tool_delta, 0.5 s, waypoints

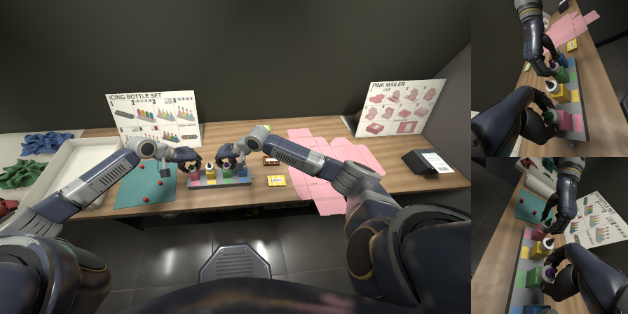R -38 593 366, 1 100 0, -94 1 34, 27, tips 14 26 124, 24 68 125, 6 68 125, -10 40 60, -21 40 54. L -190 593 353, -1 100 0, -85 -1 -53, 26, tips 15 -26 124, 24 -67 125, 5 -67 125, -10 -40 60, -21 -40 54. Base. Camera 710, 0 82 57, 100 0 0

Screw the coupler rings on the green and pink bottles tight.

R500500500500500608486t504517495i498490498m500492497r500501497l500501497 L499499500500499608486t500488497i499508498m501506498r499498497l500499497 B500500500
